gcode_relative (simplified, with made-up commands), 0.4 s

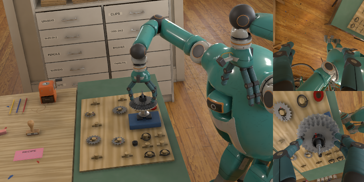R 340 -329 148, -1 2 -100, -76 65 2, 87, tips 0 -53 146, 12 51 147, -12 51 147. L 302 320 470, 0 0 -100, 0 -100 0, 126, tips 0 75 145, 12 -74 147, -12 -74 147. Base. Camera 1024 1226 1092, -34 -81 -47, -90 42 -7

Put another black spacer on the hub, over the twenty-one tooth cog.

T1 G91 G1 X0.1 Y0.5 Z12.6 A0.0 B0.0 C-0.2 S86.3
T1 M100 (thumb) 0.0 1.9 0.0
T1 M100 (index) 0.0 -1.4 0.1
T1 M100 (middle) 0.0 -2.2 0.0
